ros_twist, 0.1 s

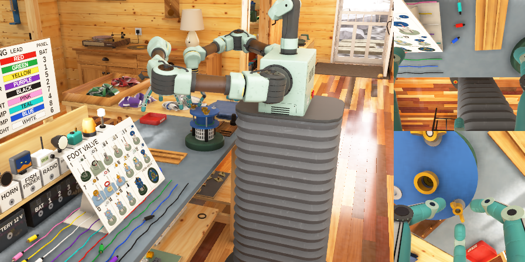R 514 -208 986, 0 0 -100, 98 21 0, 42, tips 0 -31 146, 23 13 145, -26 16 147. L 512 136 1083, 0 0 -100, 48 -88 0, 142, tips 0 88 144, 76 -44 143, -76 -44 143. Base. Camera -229 1597 1601, 35 -86 -36, -93 -37 -1

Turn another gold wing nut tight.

right_twist: {linear: {x: 0.001, y: -0.001, z: -0.005}, angular: {x: 0.00, y: 0.00, z: 0.00}}
right_gripper: {position: 0.046}
right_thumb: {thumb_x: 0.000, thumb_y: 0.000, thumb_z: 0.000}
right_index: {index_x: 0.000, index_y: 0.000, index_z: 0.000}
right_middle: {middle_x: 0.000, middle_y: 0.000, middle_z: 0.000}
left_twist: {linear: {x: 0.000, y: 0.000, z: 0.000}, angular: {x: 0.00, y: 0.00, z: 0.00}}
left_gripper: {position: 0.142}
left_thumb: {thumb_x: 0.000, thumb_y: 0.000, thumb_z: 0.000}
left_index: {index_x: 0.000, index_y: 0.000, index_z: 0.000}
left_middle: {middle_x: 0.000, middle_y: 0.000, middle_z: 0.000}
cmd_vel: {linear: {x: 0.000, y: 0.000}, angular: {z: 0.00}}
